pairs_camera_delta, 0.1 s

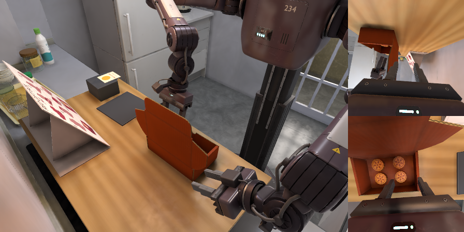R -7 15 791, -14 85 50, -73 -43 53, 63. L 74 161 557, -64 -2 77, -69 47 -56, 42. Camera 711, -1 -77 -64

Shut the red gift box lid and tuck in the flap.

R: position x=-37 y=-49 z=+3 rotation rx=+0.4 ry=+1.9 rz=-0.3 | L: position x=+1 y=+0 z=-1 rotation rx=-0.1 ry=-0.2 rz=-0.2
